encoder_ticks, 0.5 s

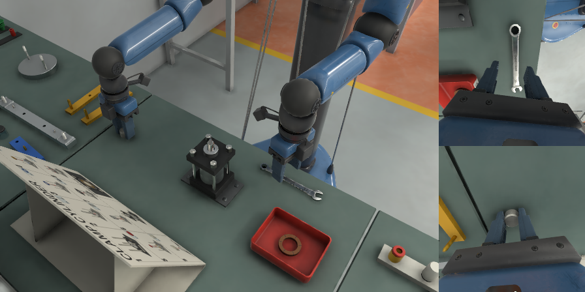R joints 6 20 64 0 -82 -6, 554 -261 865, 3 0 -100, 0 100 0, 27. L joints -5 1 96 0 -97 82, 438 183 903, 0 0 -100, -97 23 0, 51. Torso joints 827. Base. Camera 977 389 1599, -54 -41 -74, -59 80 -1
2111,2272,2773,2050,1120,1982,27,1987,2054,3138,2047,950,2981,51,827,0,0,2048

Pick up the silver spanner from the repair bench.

2111,2272,2773,2050,1121,1982,0,1997,2046,3132,2046,968,3117,51,827,0,0,2048
